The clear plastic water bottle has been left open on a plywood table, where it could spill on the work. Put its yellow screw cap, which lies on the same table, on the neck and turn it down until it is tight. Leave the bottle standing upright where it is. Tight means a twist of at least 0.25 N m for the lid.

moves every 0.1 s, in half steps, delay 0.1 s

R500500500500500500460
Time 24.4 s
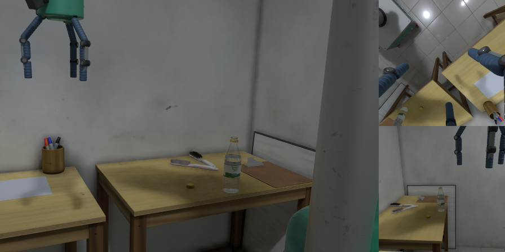C510 R427514454500600500412500453128e525389391

R509506513500496500460
R523518534500490500460
R537532559500484500500
R549542576500482500460
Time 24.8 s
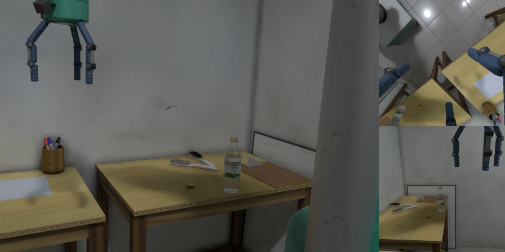C510 R430517459500600500414500449121e525390392

R555548584500482500460
R560550587502482500468
R558552587502482500500
R556552588502482500500
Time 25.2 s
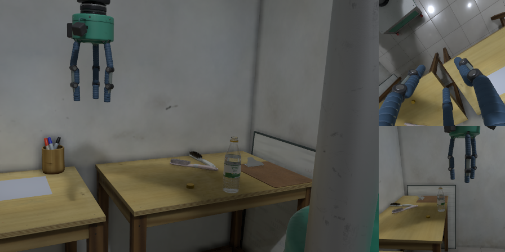C510 R441527476500600499422500438058e526393401

R558552589502482500500
R558550587502482500500
R557552585502482500500
R556554588502480500500
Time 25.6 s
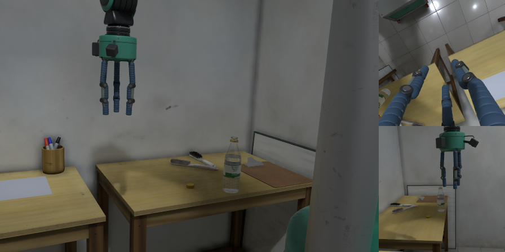C510 R453537494500600499430499428056e526397412

R556554588502480498500
R556552588502482498500
R555554586502482500500
R555554586504482500500
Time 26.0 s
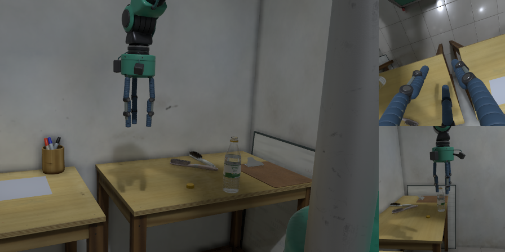C510 R464548512500600499441499419056e527404424

R555556586504482500500
R555558584502482500500
R555558586502480500500
R553558584502480500500
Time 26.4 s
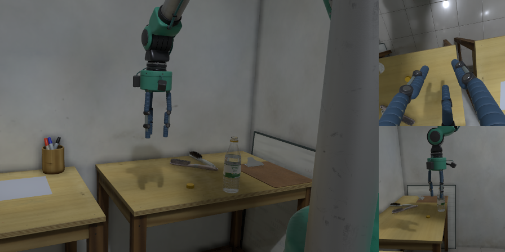C510 R476560529500600499452499412056e529413437

R553560582502482500500
R555562584502482500500
R553564582504482500500
R551564580504482500500
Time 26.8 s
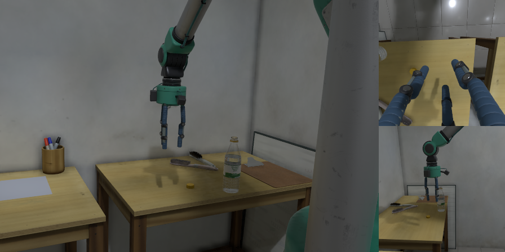C510 R487572546500600499465499406056e531424451

R551568580502482500500
R549570578502480500500
R546574574502480500500
R546576572504482500500
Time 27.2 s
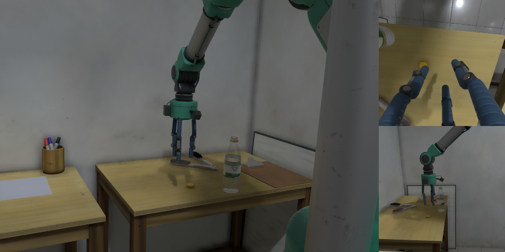C510 R497587563500600499478499402056e534438464

R539580563504482500500
R532580551502482500500
R519570535502482500500
R510554519502486500500
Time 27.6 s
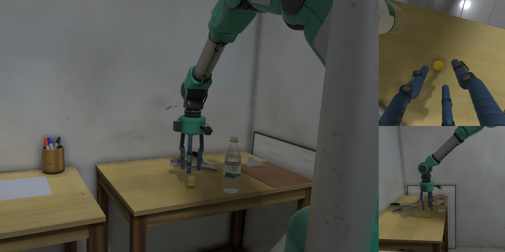C510 R505603575500600499491499400056e537454475

R505532508504492500500
hold
hold
R498498500
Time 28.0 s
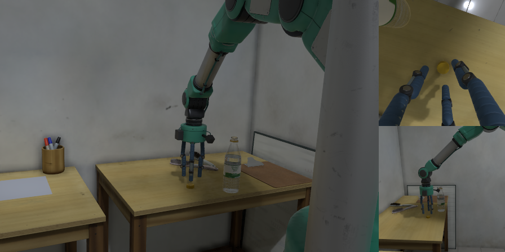C510 R506609576500600500496500400056e538460478

hold
hold
R498518498
R498536496
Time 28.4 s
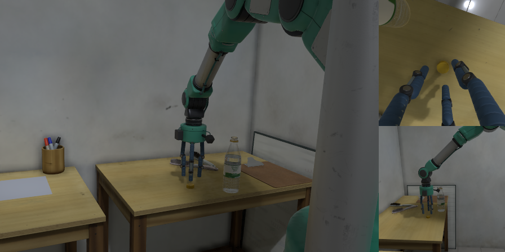C510 R506609576500600500496500400056e537460478

R499544494
R500532498
R500522500
R500518500
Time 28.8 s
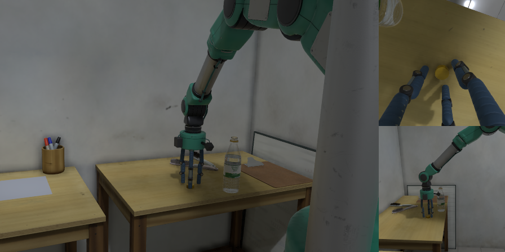C510 R506617576500600500496500400056e537464479

R500506500
hold
hold
R500498500500500500472
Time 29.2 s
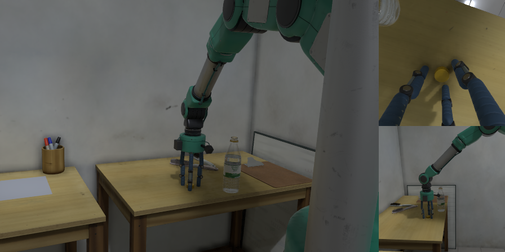C510 R506618576500600500496500400056e537466480

hold
R500500500
hold
hold
hold
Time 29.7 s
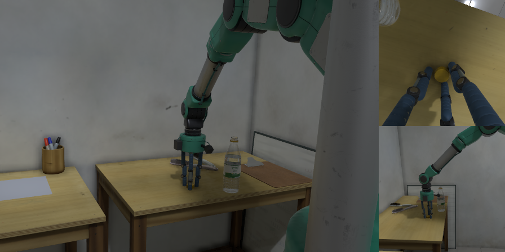C510 R506618576500600500496500400031e536466480

hold
R500498500500500500496
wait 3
R500478500500490500500
R502454500500480500500
R504424500500472500500
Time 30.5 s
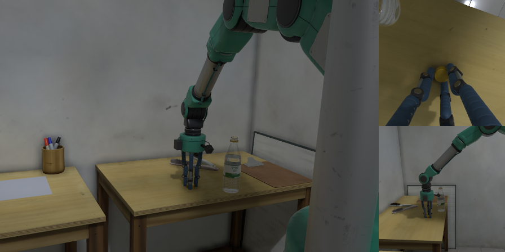C510 R506617576500600500498500400031e537465479

R506414498498468500500
R510400499498468500500
R514394499498468500500
R522394496498468500500
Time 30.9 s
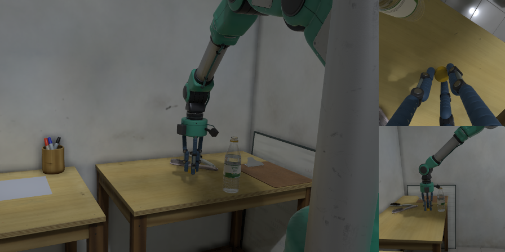C510 R507597576500600501522501402031e540450474

R526398496498468498500
R534400495498468498500
R542404496500468498500
R556410493498468500500
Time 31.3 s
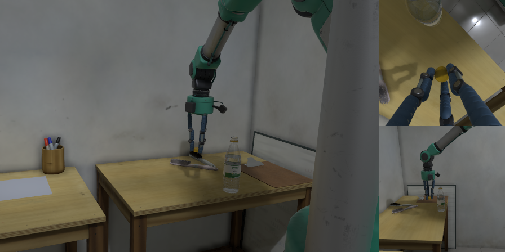C510 R513577575500600501544500410031e545437467

R566418492498468500500
R578430491498468500500
R587442489500468498500
R590462490500468498500
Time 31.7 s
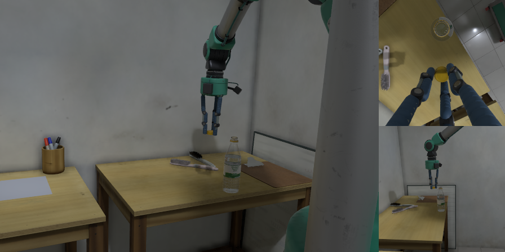C510 R525562574499600500561501421031e551429463

R584480491498468498500
R566494492498472498500
R546500494500478498500
R524500496500488498500
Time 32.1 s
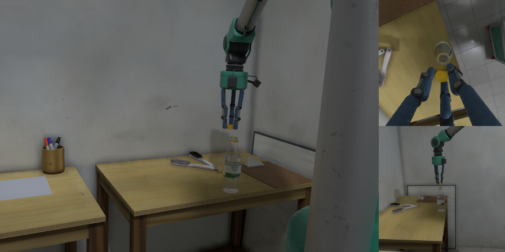C510 R542557572499600500577500436031e560423460

hold
hold
hold
hold
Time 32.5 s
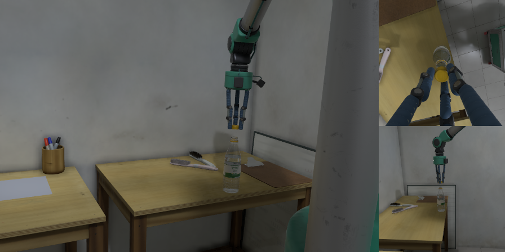C510 R545557571500600500580500440031e561423460

R500516500
R500532502
R502538502
R500528502
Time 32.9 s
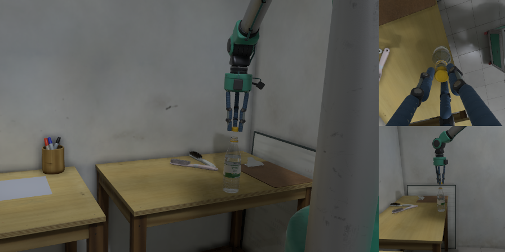C510 R545562572500600499580499440031e561426462

R500518500
R500518500502500500490
R500518498
R500514498
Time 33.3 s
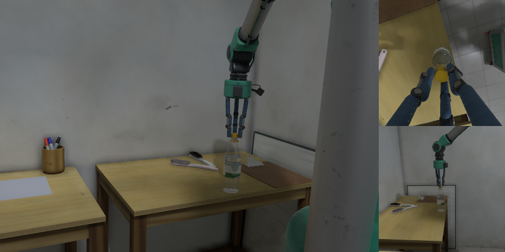C510 R545566572500600500580500440031e560427463

R500510500
hold
hold
hold
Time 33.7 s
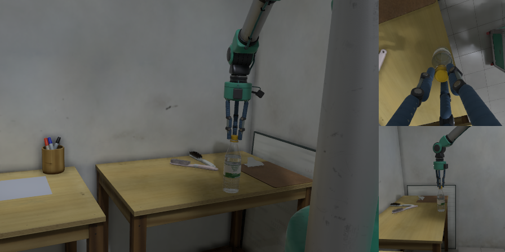C510 R545567572500600500580500440030e560427463

hold
R500512498500516500500
R500516498500536500500
R500520496500566500500
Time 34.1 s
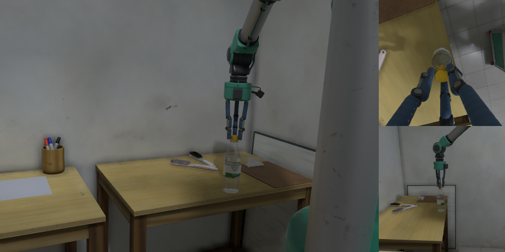C510 R545567572500600500578500437030e560427463

R500520496500590500500
R500522496500604500500
R500522496500606500500
R500524496500608500500
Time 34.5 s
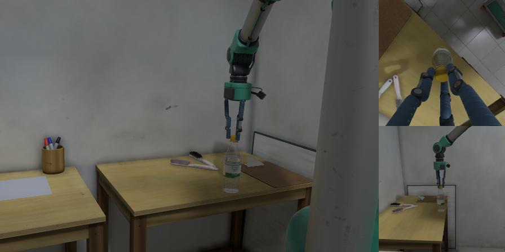C510 R545567572500600500532500405030e560427463

R500524496500608500500
R502526496500608500500
R502526496500608502500
R502528496500608502500
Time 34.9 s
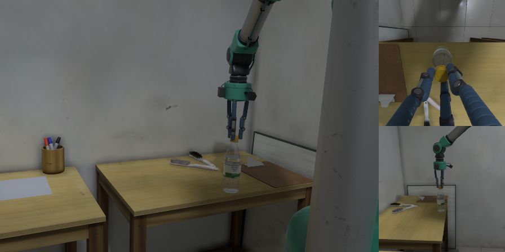C510 R545567572500600501458501409030e560428463

R500528496498608500500
R500530496498608500500
R501530494500608500500
R501532494500608502500
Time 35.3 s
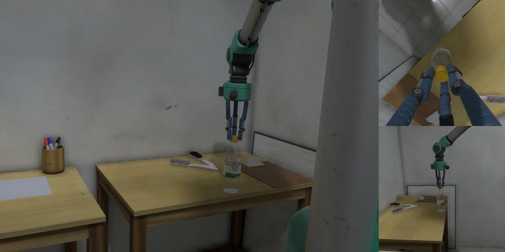C510 R545567572500600500407500463030e560428463

R499532494500606502500
R501534494500608500500
R501534494500608500500
R501536494500608502500
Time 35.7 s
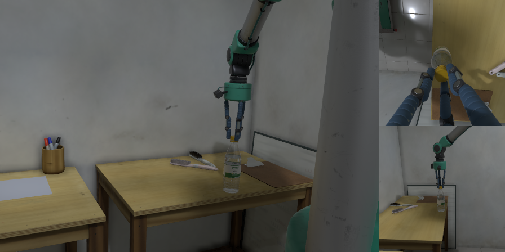C510 R545567571500600500407500537030e560428463

R501538494500608502500
R501538494500608500500
R501540494498606500500
R501540494498604500500
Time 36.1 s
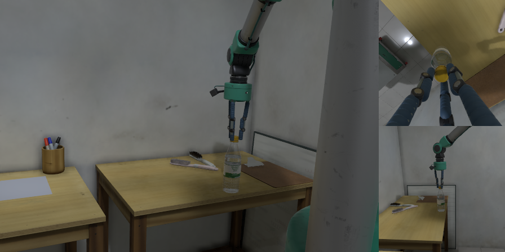C510 R545567572500600501458499591030e560428463

R501542494500598500500
R501542492500586500500
R501542492498572500500
R501542494498558500500
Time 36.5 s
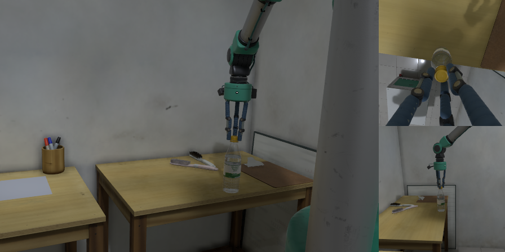C510 R545568572500600501524499597030e561428463

R501542492498548500500
R501542492498540500500
R501542492498534500500
R501542492498528500500
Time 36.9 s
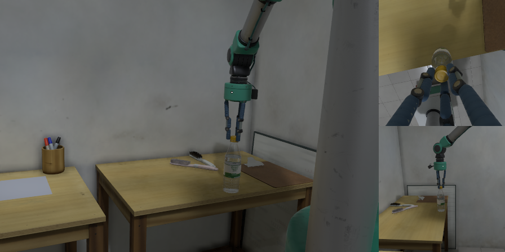C510 R545568572500600501555499583030e561428463

R501542492498522500500
Re498508518
hold
hold
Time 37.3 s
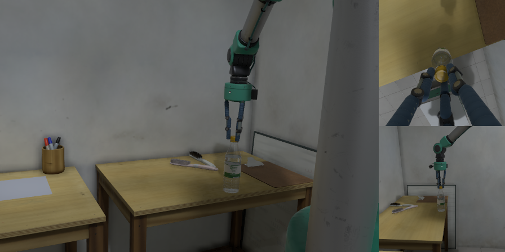C510 R545568572500600502566499575030e561428463

R499528494
R500514498
R500506498
R500500500498502500522
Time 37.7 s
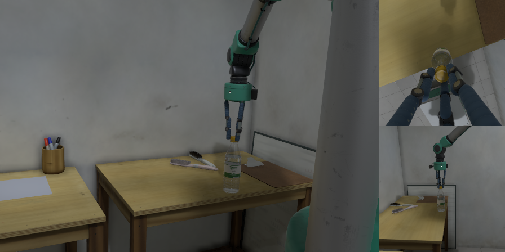C510 R545568572500600501566499575030e560427463

R500500500498502500500
hold
R500498500
hold
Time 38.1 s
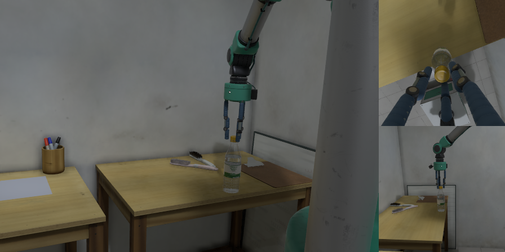C510 R545568572500600500567500574052e561427463

hold
R500496500500500500540
R500478498500500500540
R500454496500500500540
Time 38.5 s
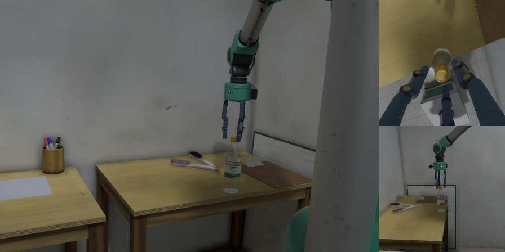C510 R545567572500600500567500574064e561427463

R501430490500500500540
R503420484
R504416474
R505420465
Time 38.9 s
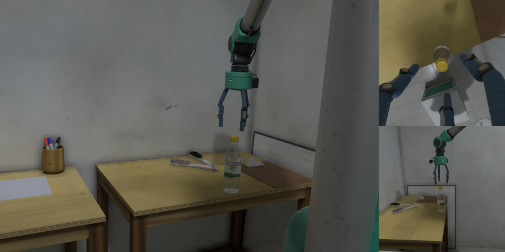C510 R545555570500600501567500574100e561421458

R507434461
R507452465
R504474480
hold
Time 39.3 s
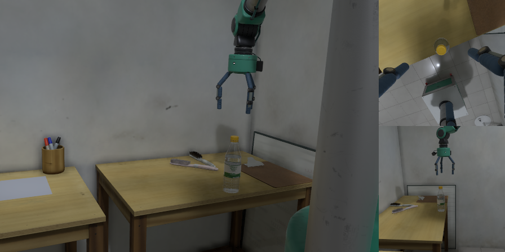C510 R546541563500600501567499574128e563411449

hold
R500500500
hold
hold
